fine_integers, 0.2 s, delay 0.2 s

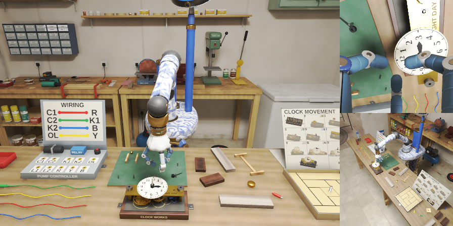R 618 6 140, 1 0 -100, 74 -68 1, 28, tips 0 -22 133, 19 11 132, -19 11 132. Base. Camera 1315 72 651, -93 -3 -38, -3 100 0
61791,608,14007,28718,12642,204,2751,0,-2167,13284,1893,1079,13239,-1874,1115,13246,0,0,0

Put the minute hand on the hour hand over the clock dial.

53433,4823,10904,28422,13280,110,2779,0,-2184,13287,1885,1143,13233,-1885,1130,13240,12,-19,-1
